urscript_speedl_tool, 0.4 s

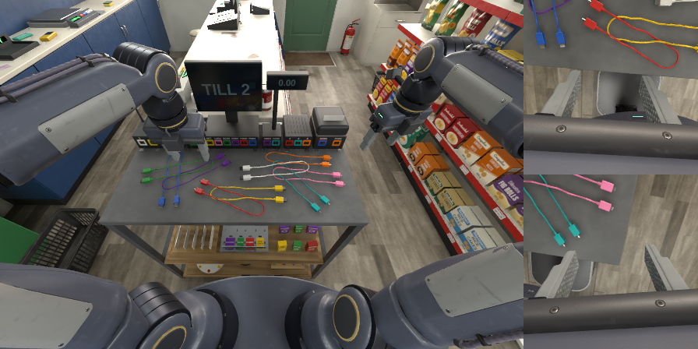R 314 376 406, -3 99 12, 97 0 25, 72. L -177 368 350, 0 99 15, 100 0 0, 64. Base. Head 0 52. Camera 1505, 0 79 62, 100 0 0

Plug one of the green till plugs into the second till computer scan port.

speedl(in_tool([0.157, 0.002, 0.208, 0.09, 0.23, -0.44]), a=5) # right
rq_move(120) # right
speedl(in_tool([0.014, -0.202, 0.174, -0.01, 0.27, 0.00]), a=5) # left
rq_move(147) # left
set_base([0.000, 0.000, 0.000])
set_head([0.00, 0.00])
